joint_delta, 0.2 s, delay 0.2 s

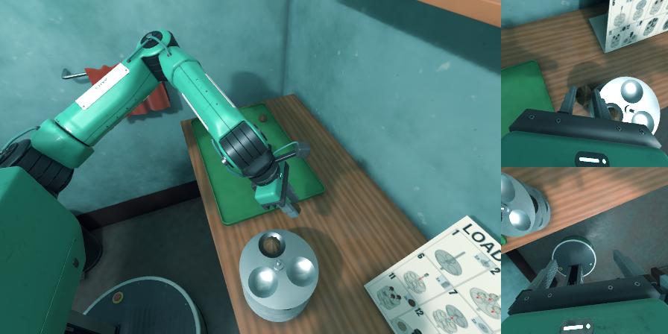R joints 124 51 -96 118 -62 98 -112, 451 -218 302, 0 0 -100, 0 -100 0, 110. L joints 114 36 -107 107 -98 62 55, 647 107 212, 49 -17 -85, -33 -94 0, 32. Torso joints 525. Base. Camera 517 -195 706, 7 66 -74, 99 -16 -4

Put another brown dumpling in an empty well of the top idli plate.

L506379528458504526580498 B500500500
